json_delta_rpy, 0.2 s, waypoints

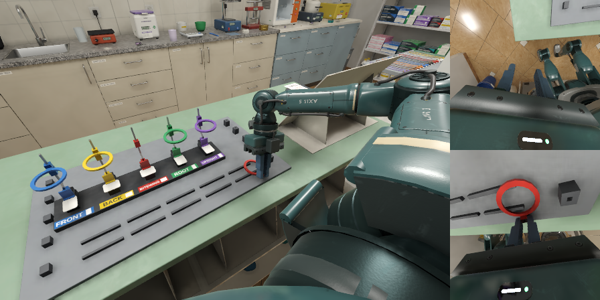R 314 -421 30, -28 25 -93, -25 -95 -18, 11. L 360 280 249, 0 0 -100, -50 -87 0, 40. Base. Head -43 40. Camera 91 -58 465, 56 -52 -64, -68 -73 0

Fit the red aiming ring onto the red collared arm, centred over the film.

{"right": {"position": {"x": 0.0, "y": 0.0, "z": 1.0}, "rotation": {"roll": 0.0, "pitch": -0.1, "yaw": 0.0}, "grip": 0.00}, "left": {"position": {"x": 0.1, "y": -0.1, "z": 0.2}}, "base": {"forward": 0.0, "left": -0.1, "turn_left": 0.0}, "head": {"pan": 0.1, "tilt": 0.0}}
